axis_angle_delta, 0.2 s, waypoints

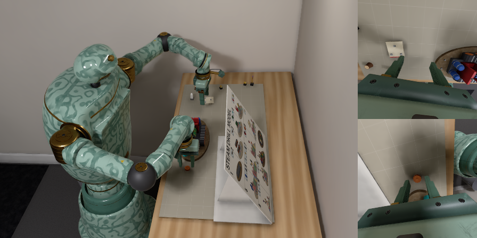R 450 -17 43, 0 -1 -100, -99 -17 0, 38. L 427 374 89, 0 -1 -100, 0 -100 1, 67. Base. Camera 835 -980 1152, -29 71 -64, 95 30 -10

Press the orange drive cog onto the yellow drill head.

right position: 0.0 0.0 0.0
left position: -0.1 4.8 -1.8; rotation: 0.03 0.00 1.00 9.5
base: 0.0 0.0 0.0
